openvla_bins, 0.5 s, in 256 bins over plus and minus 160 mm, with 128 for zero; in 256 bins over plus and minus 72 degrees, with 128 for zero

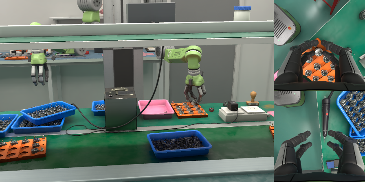R -494 -51 1547, 3 96 28, 1 28 -96, 47, tips 18 -31 146, 18 31 146, -18 31 146, -18 -31 146. L 314 46 1603, 12 91 40, 78 16 -61, 5, tips 18 11 145, 18 -10 144, -18 -19 146, -18 17 146. Base. Camera 525, -1 -96 -27

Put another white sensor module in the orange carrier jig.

128 128 128 128 128 128 95 128 128 128 128 128 128 128 128 128 128 128 128 128 131 129 128 128 128 9 128 128 128 128 128 128 128 128 128 128 128 128 128 128 128
